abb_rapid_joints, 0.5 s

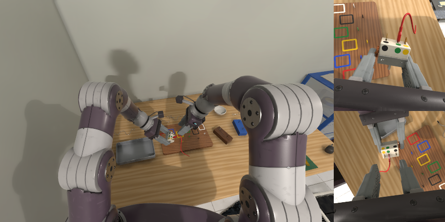R joints -9 17 11 103 34 49 80, 441 -35 245, 3 43 -90, 100 -7 0, 38. L joints 0 37 12 102 61 53 37, 452 29 147, -5 -70 -71, -100 8 -1, 50. Torso joints 718. Base. Camera 23 5 776, 70 4 -71, 6 -100 0
T_ROB_R: MoveAbsJ [-8.7,16.7,11.0,103.1,34.3,48.8,79.9], vmax, fine, tool0;
T_ROB_R: g_MoveTo 38.5;
T_ROB_L: MoveAbsJ [-0.5,37.1,11.9,101.6,61.0,53.1,37.1], vmax, fine, tool0;
T_ROB_L: g_MoveTo 50.1;
Set_torso [717.8];
Set_base [0.0,0.0,0.0];

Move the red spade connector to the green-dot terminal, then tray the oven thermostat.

T_ROB_R: MoveAbsJ [-2.1,15.8,5.1,104.7,31.6,55.8,77.9], vmax, fine, tool0;
T_ROB_R: g_MoveTo 56.7;
T_ROB_L: MoveAbsJ [6.1,35.5,9.2,105.1,50.2,50.3,43.3], vmax, fine, tool0;
T_ROB_L: g_MoveTo 40.3;
Set_torso [720.8];
Set_base [0.2,-0.1,0.0];
